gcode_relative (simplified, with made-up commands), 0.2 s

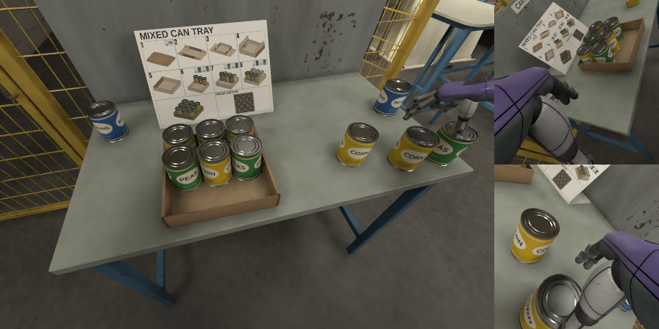R 449 -586 995, 0 0 -100, 88 48 0, 96, tips 15 -11 124, 24 104 125, 6 104 125, -10 40 66. L 333 440 1158, 0 0 -100, -71 70 0, 96, tips 15 10 124, 24 -104 125, 6 -105 126, -10 -40 66. Base. Head -14 50. Camera 142 -19 1354, 62 -16 -77, -24 -97 0

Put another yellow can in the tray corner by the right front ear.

T1 G91 G1 X0.7 Y-0.4 Z-24.2
